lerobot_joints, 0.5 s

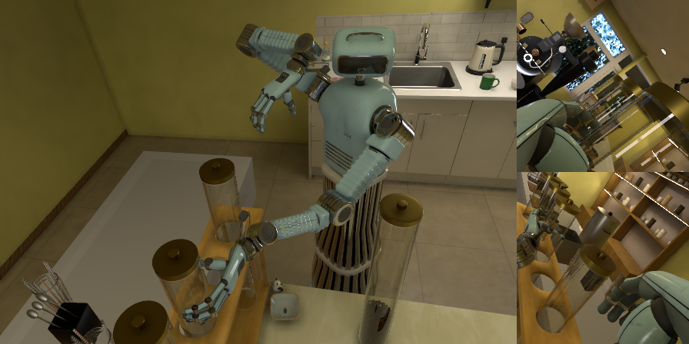R joints 121 65 -58 133 96 -97 96, 337 -35 1617, -3 3 -100, 100 5 -2, 108, tips 16 23 126, 25 155 127, 7 155 127, -11 156 122, -28 156 103. L joints 51 9 13 60 -42 -24 133, 813 260 1481, 86 -50 5, -50 -86 -2, 108, tips 17 -10 120, 25 -172 117, 6 -169 119, -12 -168 115, -28 -167 90. Torso joints 746. Camera 878 815 2225, -36 -69 -63, -84 53 -10
{"right_j1.pos": 121.2, "right_j2.pos": 64.9, "right_j3.pos": -57.6, "right_j4.pos": 133.1, "right_j5.pos": 96.4, "right_j6.pos": -97.1, "right_j7.pos": 95.8, "right_grip.pos": 100, "right_thumb_x.pos": 16.1, "right_thumb_y.pos": 22.8, "right_thumb_z.pos": 126.3, "right_index_x.pos": 24.9, "right_index_y.pos": 155.2, "right_index_z.pos": 127.3, "right_middle_x.pos": 6.5, "right_middle_y.pos": 155.1, "right_middle_z.pos": 127.3, "right_ring_x.pos": -11.4, "right_ring_y.pos": 155.8, "right_ring_z.pos": 122.5, "right_little_x.pos": -28.0, "right_little_y.pos": 155.9, "right_little_z.pos": 103.0, "left_j1.pos": 51.0, "left_j2.pos": 9.5, "left_j3.pos": 12.7, "left_j4.pos": 60.0, "left_j5.pos": -41.7, "left_j6.pos": -24.0, "left_j7.pos": 132.6, "left_grip.pos": 100, "left_thumb_x.pos": 16.8, "left_thumb_y.pos": -10.4, "left_thumb_z.pos": 119.5, "left_index_x.pos": 25.0, "left_index_y.pos": -171.7, "left_index_z.pos": 117.4, "left_middle_x.pos": 6.1, "left_middle_y.pos": -169.3, "left_middle_z.pos": 118.8, "left_ring_x.pos": -11.6, "left_ring_y.pos": -167.8, "left_ring_z.pos": 115.4, "left_little_x.pos": -28.3, "left_little_y.pos": -167.4, "left_little_z.pos": 90.2, "t1.pos": 746.2}

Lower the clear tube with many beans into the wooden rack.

{"right_j1.pos": 121.1, "right_j2.pos": 65.1, "right_j3.pos": -57.5, "right_j4.pos": 133.1, "right_j5.pos": 96.4, "right_j6.pos": -97.0, "right_j7.pos": 95.7, "right_grip.pos": 100, "right_thumb_x.pos": 16.1, "right_thumb_y.pos": 22.8, "right_thumb_z.pos": 126.3, "right_index_x.pos": 24.9, "right_index_y.pos": 155.3, "right_index_z.pos": 127.3, "right_middle_x.pos": 6.6, "right_middle_y.pos": 155.1, "right_middle_z.pos": 127.3, "right_ring_x.pos": -11.4, "right_ring_y.pos": 155.8, "right_ring_z.pos": 122.5, "right_little_x.pos": -28.0, "right_little_y.pos": 155.9, "right_little_z.pos": 103.0, "left_j1.pos": 37.2, "left_j2.pos": 13.1, "left_j3.pos": 4.6, "left_j4.pos": 91.7, "left_j5.pos": -29.8, "left_j6.pos": -46.1, "left_j7.pos": 123.8, "left_grip.pos": 100, "left_thumb_x.pos": 16.6, "left_thumb_y.pos": -9.0, "left_thumb_z.pos": 118.8, "left_index_x.pos": 24.9, "left_index_y.pos": -170.9, "left_index_z.pos": 117.7, "left_middle_x.pos": 6.0, "left_middle_y.pos": -170.8, "left_middle_z.pos": 117.7, "left_ring_x.pos": -11.6, "left_ring_y.pos": -170.4, "left_ring_z.pos": 113.4, "left_little_x.pos": -28.5, "left_little_y.pos": -167.3, "left_little_z.pos": 90.4, "t1.pos": 746.2}
